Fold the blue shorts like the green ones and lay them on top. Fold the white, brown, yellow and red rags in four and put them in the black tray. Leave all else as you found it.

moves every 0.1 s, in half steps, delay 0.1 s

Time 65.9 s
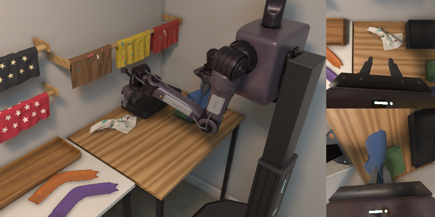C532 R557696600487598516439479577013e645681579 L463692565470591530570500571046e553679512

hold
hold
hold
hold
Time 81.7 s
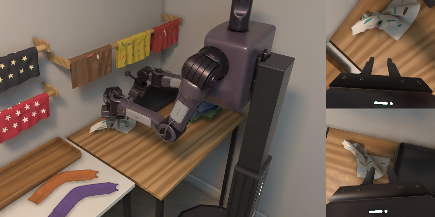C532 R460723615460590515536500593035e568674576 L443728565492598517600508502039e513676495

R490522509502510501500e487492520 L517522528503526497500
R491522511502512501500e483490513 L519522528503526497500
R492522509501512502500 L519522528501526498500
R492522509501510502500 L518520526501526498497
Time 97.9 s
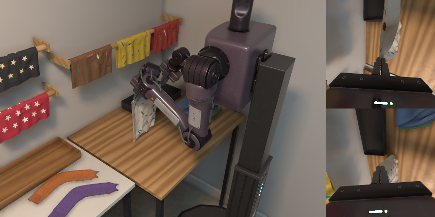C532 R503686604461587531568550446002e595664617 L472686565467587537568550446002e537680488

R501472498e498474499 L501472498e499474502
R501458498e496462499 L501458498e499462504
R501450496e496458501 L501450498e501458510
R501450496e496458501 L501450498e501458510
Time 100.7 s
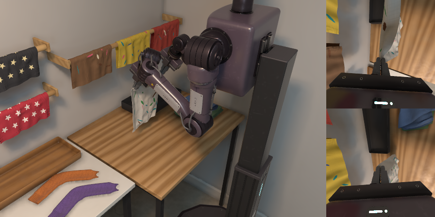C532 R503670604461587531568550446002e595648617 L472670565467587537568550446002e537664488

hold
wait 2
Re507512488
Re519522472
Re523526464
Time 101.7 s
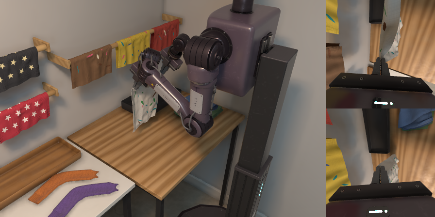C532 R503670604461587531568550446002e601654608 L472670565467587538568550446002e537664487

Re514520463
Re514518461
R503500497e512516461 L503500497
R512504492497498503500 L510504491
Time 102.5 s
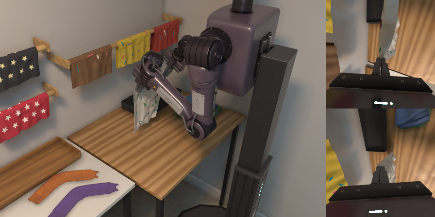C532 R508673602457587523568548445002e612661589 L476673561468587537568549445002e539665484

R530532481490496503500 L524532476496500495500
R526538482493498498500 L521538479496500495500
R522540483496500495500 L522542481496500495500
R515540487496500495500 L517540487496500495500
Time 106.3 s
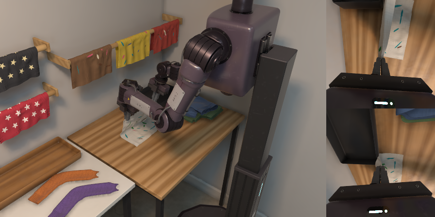C532 R493721615474597501576521439002e583664565 L460721574489597520576521439002e509660487

R512518484498502494500 L514516483496500495500
R514522483498500492500 L517520480496500493500
R515524481500500492500 L519524478498500492500
R515524481500500492500 L517526478498500492500
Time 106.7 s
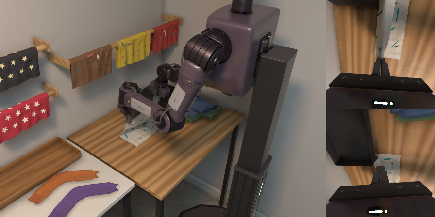C532 R495725612478598500577517438002e584664565 L462725571493598518577517438002e510661487

R515526481498500492500 L517526480498502492500
R514526483498502492500 L516524483498502492500
R514528483498502492500 L516526483498500492500
R514528483498500492500 L516528483498500492500
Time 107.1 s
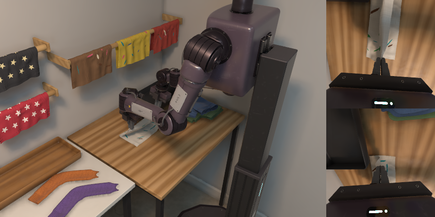C532 R498731608484599499577512437002e586664566 L465731566499599517577511437002e512662486

R514526483498500492500 L516528483498500492500
R514526485498500492500 L514528485498500492500
R513526488498500494500 L513526488500500494500
R512522490499500496500 L511522488501500496500
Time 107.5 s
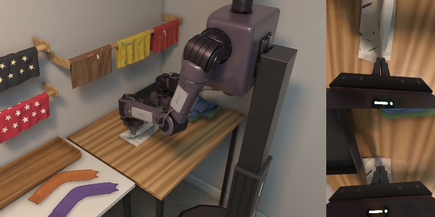C532 R501738605490600498578506437002e585664566 L468738563505599515578506437002e512662485

R508516491499500496500 L510518491499500496500
R506512492499500496500 L507510496499500496500
L503504497
hold
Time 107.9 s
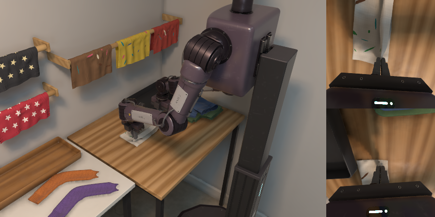C532 R502742603494600497578503437002e585664566 L470742561509598515578503437002e512662485

hold
R504500499
hold
hold
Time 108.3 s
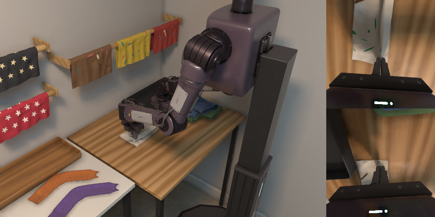C532 R502742603494600497578503437002e585664566 L470742561509598515578503437002e512662485

R501512502498500499500 L502510501498500499500
R499524502494500495500 L501522502497500497500
R497526503 L501524502
R499522502 L500520500499500498500
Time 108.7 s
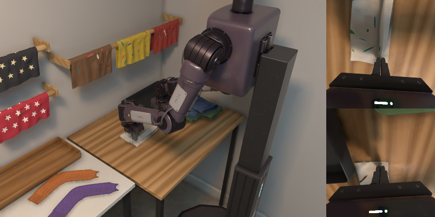C532 R502746603496600494578500437002e582663567 L470745562510599514578501437002e511661487

R502514499 L501514498
R505508496500500500512 L503508497500500500512
R507504496 L507504494
R510502493500500500520 L508500493500500500520
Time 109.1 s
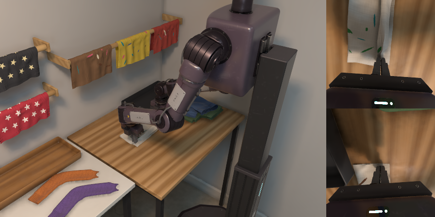C532 R502749603496600494578500437002e580663568 L470749561511598514578500437002e509661488

R512502492 L510498493
R509498495500500500515 L508496493500500500516
R509494495 L508494493
R508494493 L509494495
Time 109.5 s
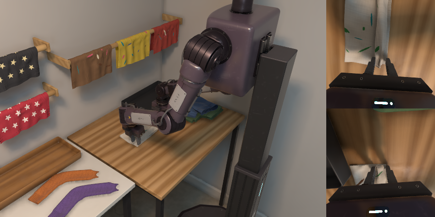C532 R504749602496600494578500437030e582663567 L472748560511598514578500437030e510661486

R507492494 L507490496
R503486497 L505486496
R502474499 L504476499
R502464499 L502464499
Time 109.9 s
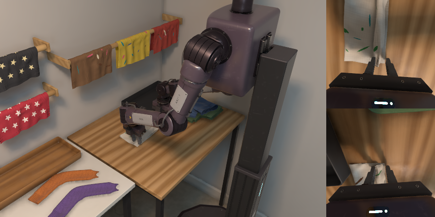C532 R504747601496600494578500437030e584664566 L473746559511598514578500437030e512662485

R504450499 L502448501
R502438499 L502438501
R502440499 L502442499
R504454499 L501454498
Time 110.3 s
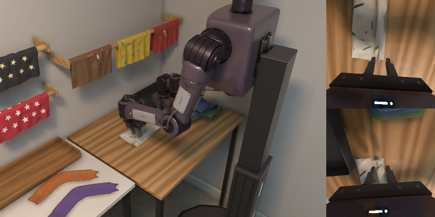C532 R504735601496600494578500437030e587664565 L473734559511598514578500437030e516663486

R502476499 L502474499
R500492500 L502492499
R500498500
hold
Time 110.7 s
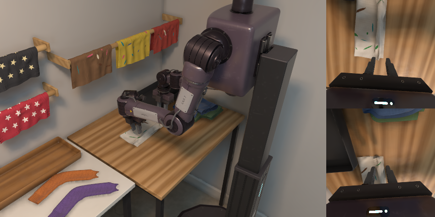C532 R505731601496600494578500437030e588664566 L473730559511598514578500437030e519663488

R502504499 L502502499
R500524500501500502500 L499524502497502503500
R495546504499500504500 L495548504495502506500
R493558504 L492560502497500503500
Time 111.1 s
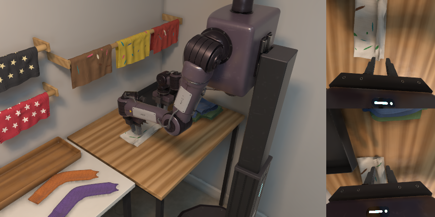C532 R504734602495600494578500437030e587664565 L472734560510599512577500437030e517663488

R493560504 L492562500
R494550502e479496514 L496552499
R500538500 L498538499501500502500
R502524501 L502524499
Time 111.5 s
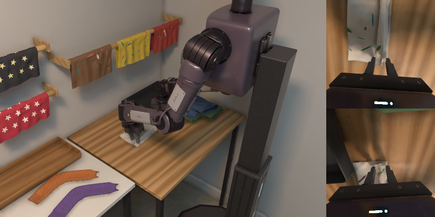C532 R502747602495600494578500437030e583663566 L470747560509599511577500437030e510661486

R504512499 L502512501
R502504499 L502504499
hold
hold
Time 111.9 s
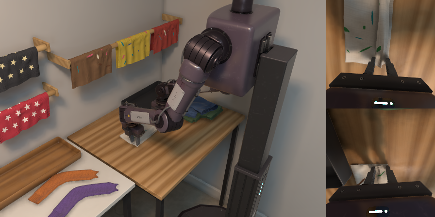C532 R502750603494600494578501437030e581663567 L470750560509599511577500437030e508660487

R502498499500500500492 L502498499500500500494
hold
hold
hold
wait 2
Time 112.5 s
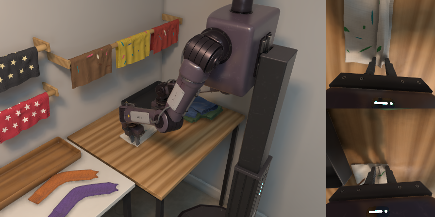C532 R502750603494600494578501437022e581663567 L470749560509599511577500437024e508660487

R502500499500500500495 L504500499500500500494
hold
R502498499 L502498499
hold
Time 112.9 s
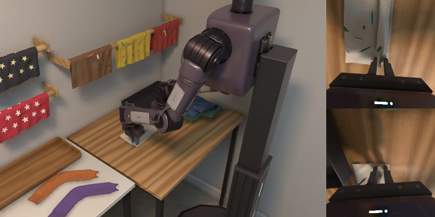C532 R502750603494600494578501437017e581663567 L471750560509599511577500437018e508660487

hold
R502500499500500500495 L502498499500500500494
hold
R502498499
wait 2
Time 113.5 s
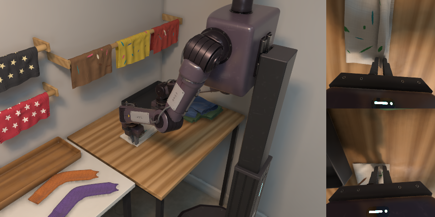C532 R502750603494600494578500437012e581663567 L470750560509599511577500437012e508660487

R502500499500500500494 L502498499500500500494
R502500499500500500494 L501498498500500500494
hold
L502500499
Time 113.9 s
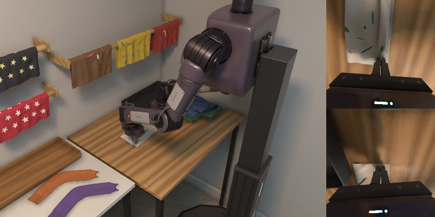C532 R502750603494600494578500437004e581663567 L470749560509599511577500437003e508660487

hold
hold
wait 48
R502498499 L502496499
R504490499 L504488499
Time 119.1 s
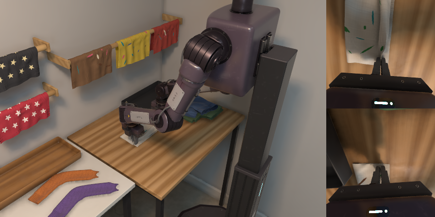C532 R502750603494600494578500437004e581663567 L470750560509599511577500437003e508660487

R504480499 L505478496
R505466496 L505466496
R505458496500500500495 L503458497
R503454497 L504454499
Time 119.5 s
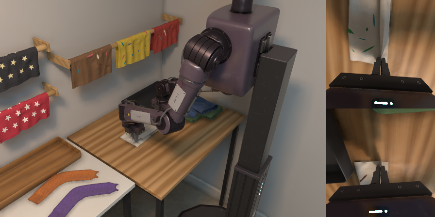C532 R503744602494600494578500437003e583664566 L471744560509599511577500437003e510661486

R502456499 L504458499
R502474499 L502474499
hold
hold
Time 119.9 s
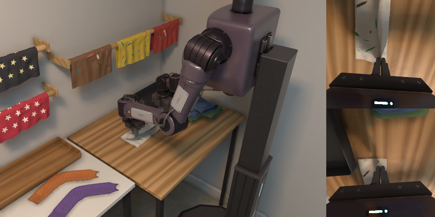C532 R503737602495600494578500437003e586664565 L471737560509599511577500437003e513662486

hold
L502498499
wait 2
L502498499
hold
R501498502
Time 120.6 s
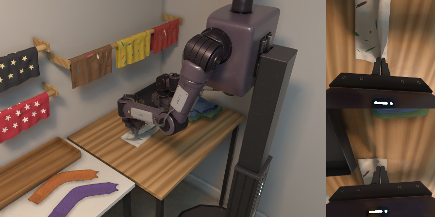C532 R503737602495600494578500437003e586664565 L471737560509599511577500437003e513662486

hold
hold
hold
R504488499501500504500 L501488502501500504500
R504476501502498506500 L501474502502500506500
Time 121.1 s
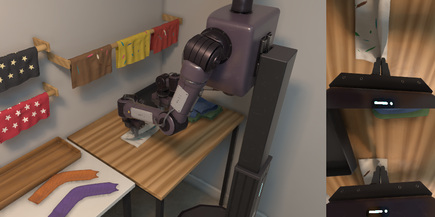C532 R503737602495600494578500437003e585664566 L471737560509599511577500437003e513662486

R505462503502498508500 L501460504502498508500
R506452500501500512500 L500452506503498512500
R504448501502500514500 L499448504503500512500
R504448501501500512500 L501448502503500512500
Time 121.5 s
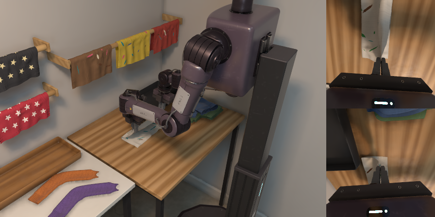C532 R504729603488599495578506438003e589664562 L471729561502599513578506438003e515663484

R504448501503500512500 L501448504503498512500
R502450499505500511500 L502448501505500511500
R503448497505500511500 L504448499507500510500
R505448496507500510500 L505448496507500510500
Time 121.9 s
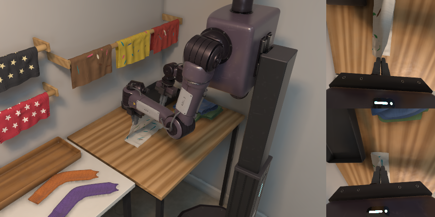C532 R504718603479598497577515438003e594664559 L470718562494598516577515438003e520664483

R507448496507500510500 L505448494507500510500
R508448493507500510500 L507448496507500508500
R509448495509500510500 L508448493507500510500
R508450493509500510500 L510450493507500510500
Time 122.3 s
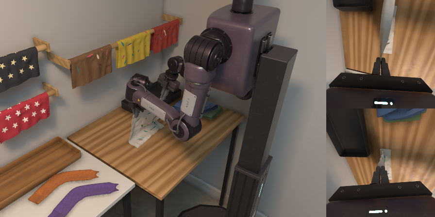C532 R505706602471596503575525439003e600664557 L471706561486597522576524439003e526665482

R510450493507500508500 L512450492507500508500
R512448490507500508500 L514446492507500508500
R515444487507500508500 L515444487507500508500
R521444486506500507500 L518444484506500507500
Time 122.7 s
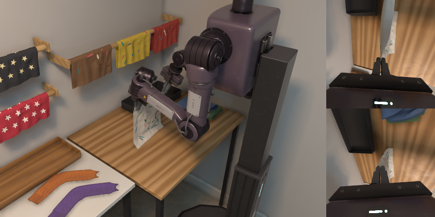C532 R507695600465593508573533441003e607664560 L474695559479594527574533441003e534665483

R522448483504500507500 L522448483506500507500e549496511
R524454481504498507500e532494511 L524454483504500507500e536498489
R525470480506500505500e539492512 L525470480504500505500e525498470
R527488478503500503500e544488514 L529488477503500503500e515500458
